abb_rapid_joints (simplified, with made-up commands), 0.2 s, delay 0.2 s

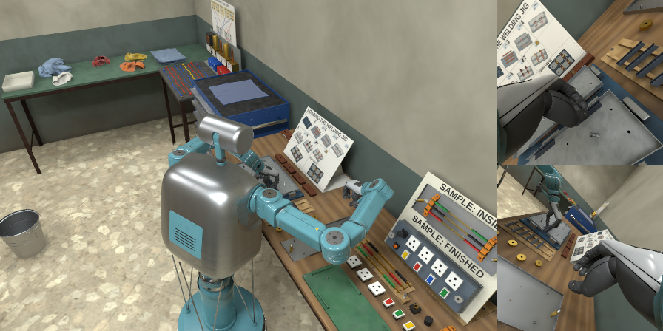R joints 100 106 -74 105 137 -72 -58, 392 -437 192, 15 21 -97, 55 79 26, 22, tips 15 29 124, 22 65 125, 4 65 125. L joints 95 21 -91 125 46 -82 77, 431 -21 46, 0 0 -100, -87 49 0, 0, tips 16 -41 122, 21 -55 124, 5 -56 124. Torso joints 203. Base. Camera -764 -845 1198, 64 51 -57, 61 -79 -4
T_ROB_R: MoveAbsJ [99.9,105.6,-74.0,104.5,137.3,-72.3,-58.0], v10, fine, tool0;
T_ROB_R: g_MoveTo 21.7;
T_ROB_R: Set_thumb [14.9,28.7,124.0];
T_ROB_R: Set_index [21.6,65.5,125.4];
T_ROB_R: Set_middle [4.1,65.2,125.4];
T_ROB_L: MoveAbsJ [95.3,20.8,-91.3,125.1,46.1,-81.6,77.2], v10, fine, tool0;
T_ROB_L: g_MoveTo 0.0;
T_ROB_L: Set_thumb [15.7,-41.3,122.0];
T_ROB_L: Set_index [21.1,-55.1,123.6];
T_ROB_L: Set_middle [4.6,-56.0,123.6];
Set_torso [203.1];
Set_base [0.0,0.0,0.0];

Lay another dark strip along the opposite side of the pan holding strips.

T_ROB_R: g_MoveTo 22.1;
T_ROB_R: Set_thumb [14.7,28.7,124.0];
T_ROB_R: Set_index [21.5,65.5,125.4];
T_ROB_R: Set_middle [4.0,65.4,125.4];
T_ROB_L: MoveAbsJ [96.9,20.9,-89.2,125.8,48.9,-82.9,76.7], v50, fine, tool0;
T_ROB_L: Set_thumb [16.1,-41.6,122.8];
T_ROB_L: Set_index [20.7,-54.3,124.1];
T_ROB_L: Set_middle [4.6,-56.2,124.7];
Set_base [-0.1,0.0,0.0];
